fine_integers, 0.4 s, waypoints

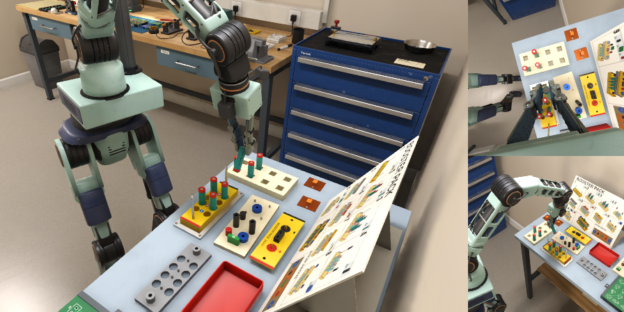R 534 142 1024, -8 26 -96, 96 29 0, 17. Base. Camera 1076 -355 1488, -63 54 -56, 64 77 3
53440,14250,102383,-17325,-23360,-2432,1660,0,0,0

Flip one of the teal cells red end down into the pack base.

53559,7066,99529,-14812,-20031,-5588,886,0,0,-1
